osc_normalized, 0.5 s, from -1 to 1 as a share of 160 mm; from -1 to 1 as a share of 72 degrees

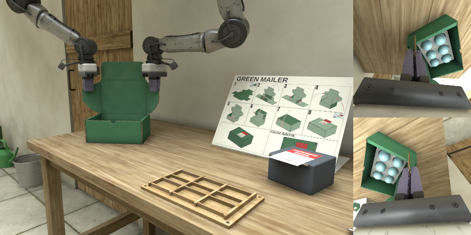R -90 -276 208, 1 0 -100, -68 -74 -1, 2. L -126 9 208, 1 0 -100, 84 -55 0, 2. Base. Camera 938 347 291, -96 -22 -18, -22 97 0

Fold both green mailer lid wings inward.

[0.082, 0.209, 0.001, -0.001, 0.000, 0.541, 1.00, 0.132, -0.182, 0.001, 0.004, 0.000, -0.540, 1.00, 0.000, 0.000, 0.000]
